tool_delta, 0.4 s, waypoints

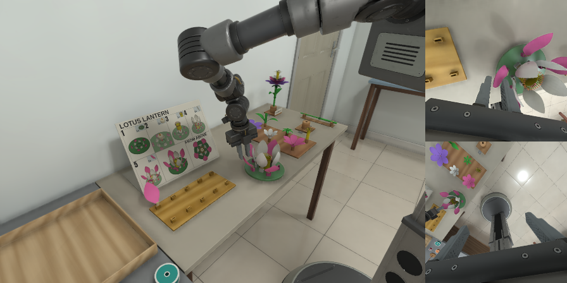R 594 9 928, 0 100 0, 99 0 16, 110. L 126 520 826, 18 98 8, 90 -20 39, 19. Base. Camera 623, 0 49 87, 100 0 0

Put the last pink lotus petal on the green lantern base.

R500500500 L500501490500500500507 B500500500
